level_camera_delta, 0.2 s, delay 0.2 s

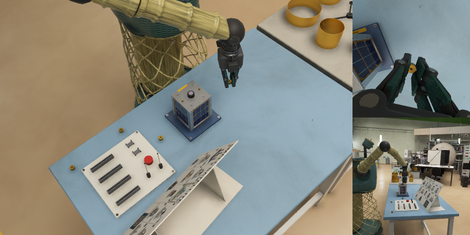R 113 1032 876, 1 100 0, 99 -1 11, 13. Base. Camera 2056, -7 82 57, 100 8 0

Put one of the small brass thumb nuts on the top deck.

R409439489500453501487 B500500500
